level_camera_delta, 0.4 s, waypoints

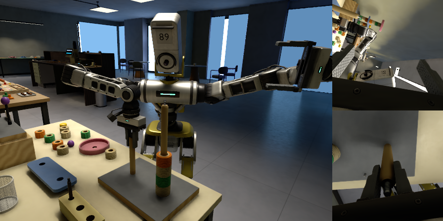R -131 365 755, 0 100 0, -84 0 55, 22. L 316 33 597, -99 -2 11, 0 -99 -14, 110. Base. Camera 533, 1 28 96, 100 -2 0

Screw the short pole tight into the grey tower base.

R500500500500603500494 L500500500 B500500500
